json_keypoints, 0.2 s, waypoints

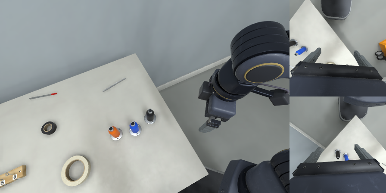R 339 -288 272, 0 0 -100, 0 100 0, 110. L 442 59 257, 0 0 -100, 0 100 0, 110. Base. Camera 448 -92 655, 18 -43 -88, -95 -31 -4
{"right": {"points": [339.6, -287.7, 392.2, 339.3, -352.7, 272.2, 339.3, -222.7, 272.3]}, "left": {"points": [441.9, 58.9, 377.4, 441.7, 123.8, 257.4, 441.7, -6.2, 257.4]}, "base": [0.0, 0.0, 0.000]}

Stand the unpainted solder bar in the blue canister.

{"right": {"points": [339.0, -288.6, 392.2, 338.9, -353.5, 272.1, 338.9, -223.5, 272.2]}, "left": {"points": [441.4, 57.9, 377.7, 441.3, 122.9, 257.7, 441.3, -7.1, 257.7]}, "base": [-9.1, -49.6, 0.123]}
